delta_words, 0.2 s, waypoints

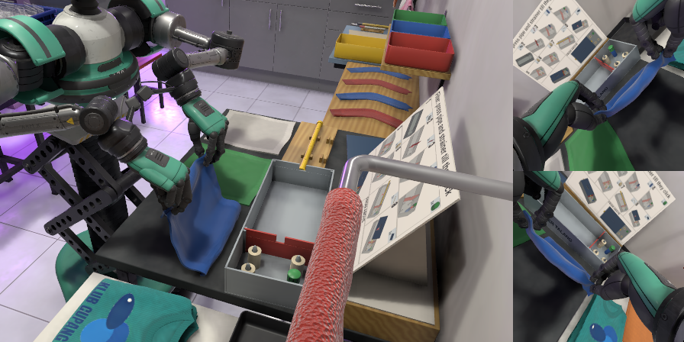R -143 511 614, 0 100 0, 100 0 -9, 3, tips 16 35 126, 25 52 126, 7 53 127, -10 43 56, -22 42 51. L -92 509 782, 0 100 0, -85 0 52, 2, tips 15 -35 125, 24 -52 126, 7 -52 127, -10 -43 56, -22 -42 51. Base. Camera 664, 3 57 82, 100 -4 0

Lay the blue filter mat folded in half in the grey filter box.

R left 17 down 15 away 5 tipaway 0 close 3t501521493i496490496m499490495r500500500l501499501 L left 18 down 15 away 5 tipaway 0 close 2t501481493i498508497m499509494r500500500l500500500 B500500500
